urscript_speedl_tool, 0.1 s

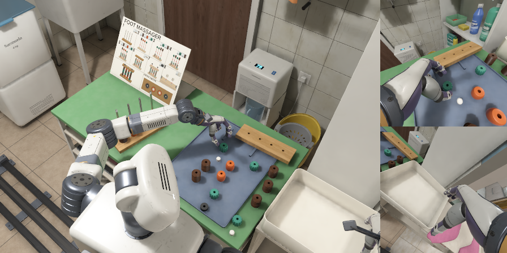R 485 914 371, 0 100 0, 48 0 88, 96, tips 15 -12 123, 21 106 124, 4 106 125, -13 107 122, -28 104 102. L 137 1109 879, 35 87 -36, -72 0 -70, 49, tips 15 -15 125, 24 -79 126, 7 -79 126, -10 -41 66, -21 -39 59. Base. Camera 1186, 0 76 65, 100 0 0

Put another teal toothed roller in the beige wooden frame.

speedl(in_tool([0.000, 0.000, 0.000, 0.00, 0.00, 0.00]), a=5) # right
rq_move(0) # right
set_thumb([0.000, 0.000, 0.000]) # right
set_index([0.000, 0.000, 0.000]) # right
set_middle([0.000, 0.000, 0.000]) # right
set_ring([0.000, 0.000, 0.000]) # right
set_little([0.000, 0.000, 0.000]) # right
speedl(in_tool([-0.020, 0.000, 0.048, -0.01, 0.00, -0.03]), a=5) # left
rq_move(125) # left
set_thumb([0.000, 0.000, 0.000]) # left
set_index([0.000, 0.000, 0.000]) # left
set_middle([0.000, 0.000, 0.000]) # left
set_ring([0.000, 0.000, 0.000]) # left
set_little([0.000, 0.000, 0.000]) # left
set_base([0.000, 0.000, 0.00])
